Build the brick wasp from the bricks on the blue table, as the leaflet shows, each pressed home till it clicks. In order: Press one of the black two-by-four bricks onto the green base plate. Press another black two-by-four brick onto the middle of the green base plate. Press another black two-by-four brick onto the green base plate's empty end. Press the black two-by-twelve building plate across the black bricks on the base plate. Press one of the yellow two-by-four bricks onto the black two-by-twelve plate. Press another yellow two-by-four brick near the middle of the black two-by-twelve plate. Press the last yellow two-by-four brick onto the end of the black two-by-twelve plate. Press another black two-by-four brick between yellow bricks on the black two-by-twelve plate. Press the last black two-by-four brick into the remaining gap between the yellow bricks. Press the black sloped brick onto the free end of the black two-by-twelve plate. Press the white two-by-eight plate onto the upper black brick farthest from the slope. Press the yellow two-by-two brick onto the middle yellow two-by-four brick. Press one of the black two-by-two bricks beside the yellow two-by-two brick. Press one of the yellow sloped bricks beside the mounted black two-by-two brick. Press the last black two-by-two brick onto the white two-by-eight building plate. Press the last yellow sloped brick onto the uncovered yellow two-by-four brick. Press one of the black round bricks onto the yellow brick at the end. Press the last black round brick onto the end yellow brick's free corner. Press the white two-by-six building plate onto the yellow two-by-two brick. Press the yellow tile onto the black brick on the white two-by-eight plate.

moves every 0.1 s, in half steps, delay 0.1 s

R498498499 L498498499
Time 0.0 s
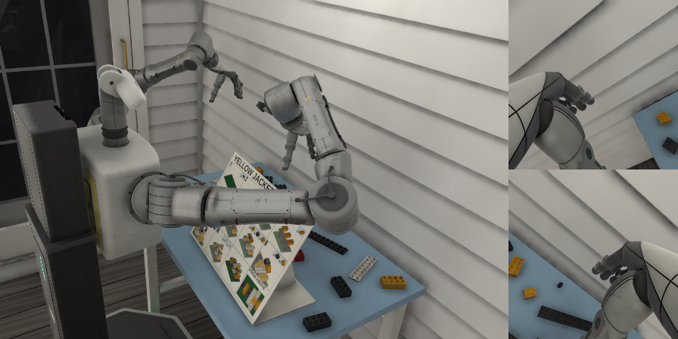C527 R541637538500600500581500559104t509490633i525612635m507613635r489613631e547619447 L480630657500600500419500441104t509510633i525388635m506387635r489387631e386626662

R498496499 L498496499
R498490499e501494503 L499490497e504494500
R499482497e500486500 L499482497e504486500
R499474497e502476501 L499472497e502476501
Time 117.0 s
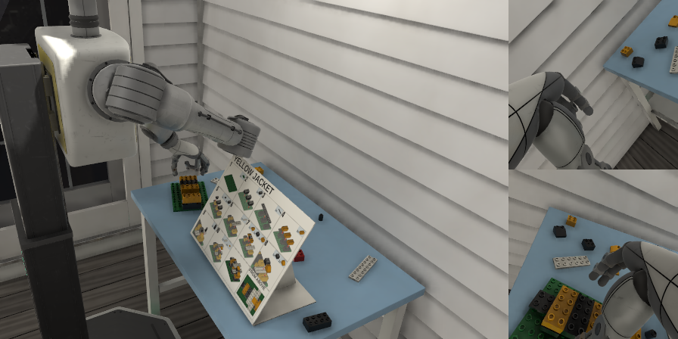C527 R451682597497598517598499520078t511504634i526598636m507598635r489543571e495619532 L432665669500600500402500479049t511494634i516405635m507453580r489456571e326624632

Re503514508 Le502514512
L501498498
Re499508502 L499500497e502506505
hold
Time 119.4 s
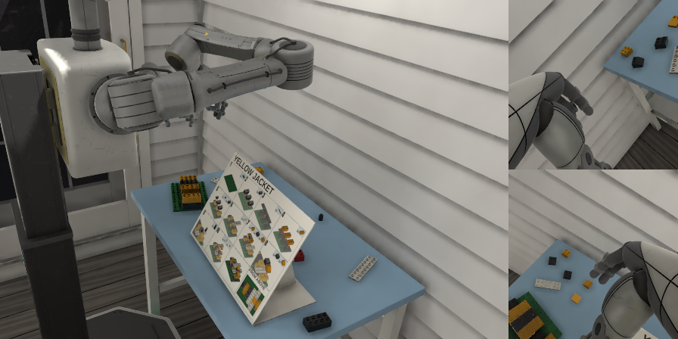C527 R467620575484598507583509555088t510499634i526603636m507603635r489543571e525561514 L432665669500600500402500479049t511494634i516405635m507453580r489456571e326628634

R565500404493496501500
R566500402
R568500403493498501500
R568500403494500500500
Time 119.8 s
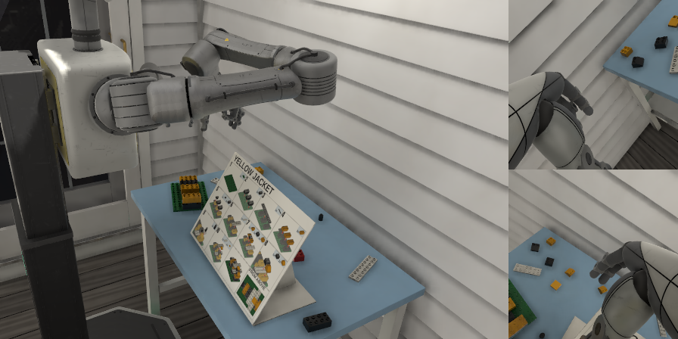C527 R481620555484599504581511557088t510499634i526603636m507603635r489543571e535561488 L432666669500600500402500479049t511494634i516405635m507453580r489456571e326628634

R567500404494502500500e506512349
R567500404495504502500
R567500404495504502500
R567500404496506500500
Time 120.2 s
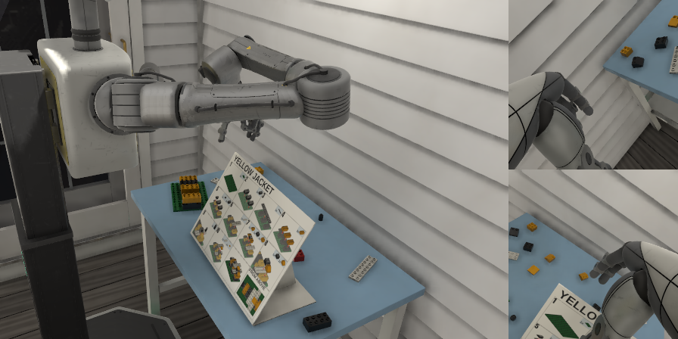C527 R495620536482598501582514555088t510499634i526603636m507603635r489543571e536562456 L432666669500600500402500479049t511494634i516405635m507453580r489456571e326628634

R565500404494506498500
R565502404495508496500
R564502403496510494500
R564502403496512494500
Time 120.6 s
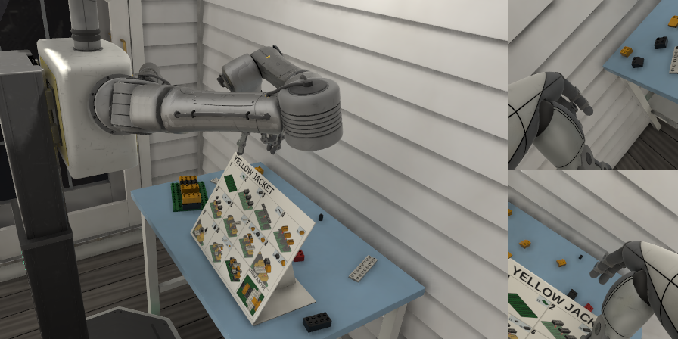C527 R509620516484599499585515551088t510499634i526603636m507603635r489543571e526560425 L432665669500600500402500479049t511494634i516405635m507453580r489456571e326628634

R564502403497512492500
R562504402497512490500
R562504402496512490500
R561502404495512491500
